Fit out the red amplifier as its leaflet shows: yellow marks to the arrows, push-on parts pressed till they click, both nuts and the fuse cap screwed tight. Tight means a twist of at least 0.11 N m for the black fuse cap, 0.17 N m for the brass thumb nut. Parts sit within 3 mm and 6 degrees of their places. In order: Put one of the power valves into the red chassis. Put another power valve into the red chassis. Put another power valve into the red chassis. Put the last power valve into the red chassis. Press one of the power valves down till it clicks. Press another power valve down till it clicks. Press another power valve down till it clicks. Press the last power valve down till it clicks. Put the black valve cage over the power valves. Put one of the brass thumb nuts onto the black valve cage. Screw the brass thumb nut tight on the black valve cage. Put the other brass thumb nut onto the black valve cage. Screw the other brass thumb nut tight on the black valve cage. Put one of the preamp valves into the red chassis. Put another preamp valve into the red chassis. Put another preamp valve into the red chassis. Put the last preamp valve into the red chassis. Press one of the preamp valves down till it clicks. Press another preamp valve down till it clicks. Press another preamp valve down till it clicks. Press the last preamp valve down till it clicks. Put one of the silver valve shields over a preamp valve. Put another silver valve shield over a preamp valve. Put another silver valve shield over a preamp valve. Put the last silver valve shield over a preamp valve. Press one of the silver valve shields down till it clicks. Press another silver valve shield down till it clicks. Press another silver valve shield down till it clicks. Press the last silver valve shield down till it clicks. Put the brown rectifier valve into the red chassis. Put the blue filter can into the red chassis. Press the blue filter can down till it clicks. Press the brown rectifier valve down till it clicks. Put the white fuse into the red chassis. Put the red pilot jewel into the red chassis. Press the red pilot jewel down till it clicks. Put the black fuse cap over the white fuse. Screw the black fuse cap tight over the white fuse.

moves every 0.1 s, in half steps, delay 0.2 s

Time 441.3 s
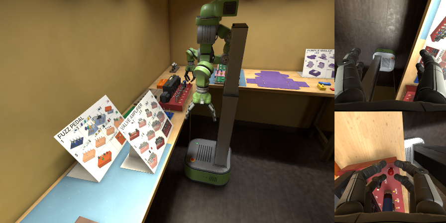C531 R547651651500600500589500455016t519485647i518517647m482517647r482483647e619597626 L537627450500600500402500518126t518574647i518426647m482426647r482574647e552587522

Rt500505500i500495500m500495500r500505500
Rt500505500i500495500m500495500r500505500
Rt500504500i500495500m500495500r500505500
R500498500500506500500i500495500m500495500r500505500
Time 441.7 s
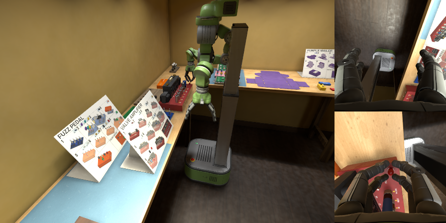C531 R547651651500600500589500455002t519492647i518511647m482510647r482489647e619597626 L537627450500600500402500518126t518574647i518426647m482426647r482574647e552587522

R502494496500534500500t500503499i500496499m500497499r500503499
R505488492500566500500t500505498i500493497m500494498r500506498
R505488490500588500500t500504498m500495498r500505498
R506490487498600501500t500505498m500495498r500505498
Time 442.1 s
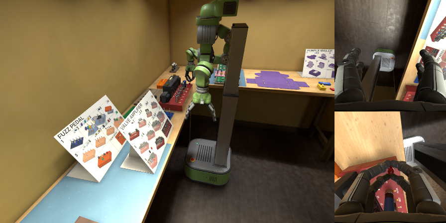C531 R547651650500600500584500446000t519495647i518508648m482507647r482493647e619597626 L537627450500600500402500518126t518574647i518426647m482426647r482574647e552587522

R506494487498604501500t500504498
R506498487499606498500
R506506487499600498500
R505514490500588500500r500505498
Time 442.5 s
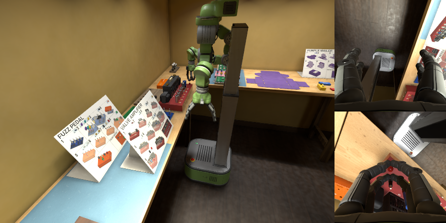C531 R548649647500600500531500405000t519495647i518507647m482506647r482493647e621599627 L537627450500600500402500518126t518574647i518426647m482426647r482574647e552587522

R503522493500554500500t500504498
R502526499498522501500
R500528500
R500526500
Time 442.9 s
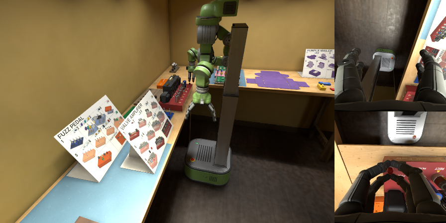C531 R549651645500600500472500404000t519495647i518507647m482506647r482493647e623603629 L537627450500600500402500518126t518574647i518426647m482426647r482574647e552587522

R501534502r500506498
R501540502i500495497m500495498
Re495532503
R499538503
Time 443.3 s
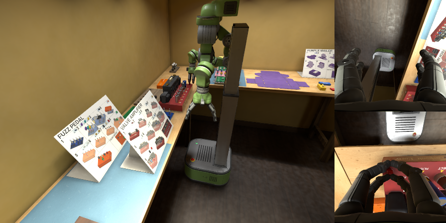C531 R549654645497600500470500405000t519495647i518507647m482506646r482492646e624604628 L538627450499600500402499519126t518574647i518426647m482426647r482574647e552587522

Ri500495498e491526504
Re491522501
Rt500503498
hold
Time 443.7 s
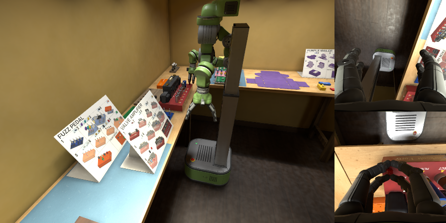C531 R549654644496600501469500405000t519495647i518508647m482506644r482491644e624605628 L538627450499600500402499519126t518574647i518426647m482426647r482574647e552587522

R499534503i500495498
R499516503
R499496503
R499482503
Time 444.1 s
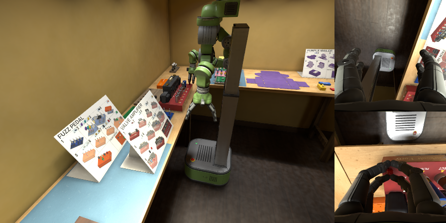C531 R549654644496600501470500405000t519495646i518508647m482506644r482491644e624606628 L538627450499600500402499519126t518574647i518426647m482426647r482574647e552587522

R500472500
R502478499t500502498
R503490501i500496498
hold
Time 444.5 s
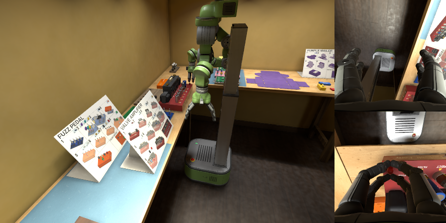C531 R549651645499600500470499405000t519495646i518508647m482506646r482494646e622606629 L537627450500600500402500518126t518574647i518426647m482426647r482574647e552587522

R501500502t500502499
R498498501r500505498
R490486499t500497500i500501499m500500499r500500499
R481472496t500489501i500510501m500508500r500492500
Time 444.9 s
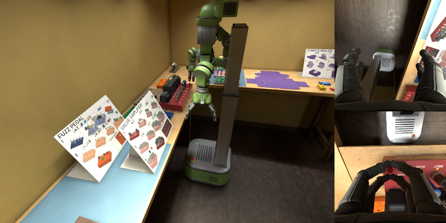C531 R549649644499600500470499405000t519494646i518507646m482506646r482494646e622605629 L537627450500600500402500518126t518574647i518426647m482426647r482574647e552587522

R461454487499496503500t500484500i500515501m500514500r500486500
R438440478498494504500i500514501m500513501
R418432472499494506500t500493500
R406430468499496506500i500503500
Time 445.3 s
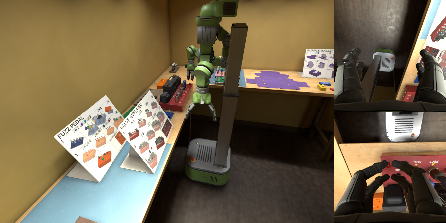C531 R545643643499600500471499404013t519485646i518514647m482512646r482488646e617605632 L537627450500600500402500518126t518574647i518426647m482426647r482574647e552587522

R397434466499500506500
R392444465499502506500t500501500
R387460465497502502500i500499500e393456500 Le500502500
R383476466494502499500
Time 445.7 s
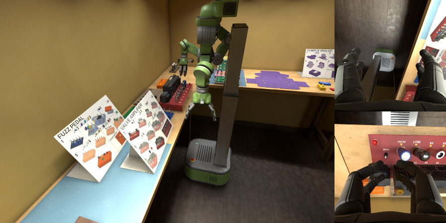C531 R526630636496600499474498404028t519478646i518522647m482520647r482480646e599598637 L537627450500600500402500518126t518574647i518426647m482426647r482574647e552587522

R380496465492496498500t500501500
R381518463491490501500i500499500
R390538459490476506500e403526489
R403556456492458510500
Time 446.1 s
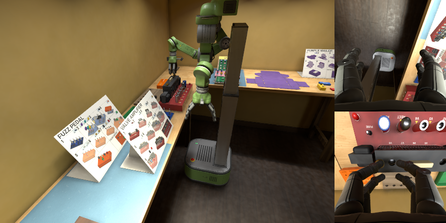C531 R502624628498600496474496404027t519479646i518521647m482520647r482479646e574591636 L537627450500600500402500518126t518574647i518426647m482426647r482574647e552587522

R416574451495436515500
R429582448499420517500
R440592448500414519500
R449592450501418521500
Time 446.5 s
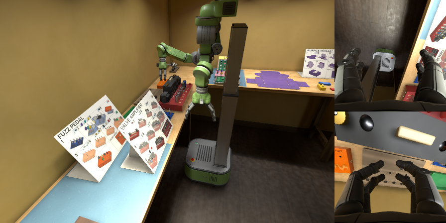C531 R481635618497600491503491400025t519479646i518521647m482520647r482479646e556596633 L537627450500600500402500519126t518574647i518426647m482426647r482574647e552588522

R464584459503440519500
R477568472504466517500
R490548485500486512500
R497530495498498508500
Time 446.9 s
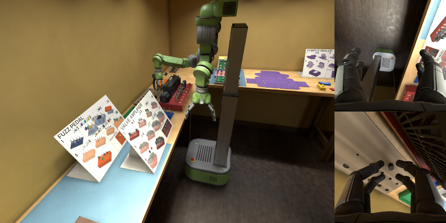C531 R470654608492599490555496417025t519479646i518521647m482520647r482479646e550601630 L537627450500600500402500518126t518574647i518426647m482426647r482574647e552588522

R502516499
hold
hold
R501500502
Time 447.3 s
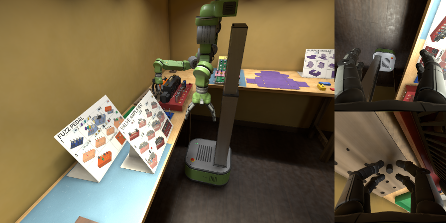C531 R468661605487599490560499420025t519479646i518521647m482520647r482479646e551604629 L537627450500600500402500518126t518574647i518426647m482426647r482574647e552588522

hold
hold
R501498502
hold
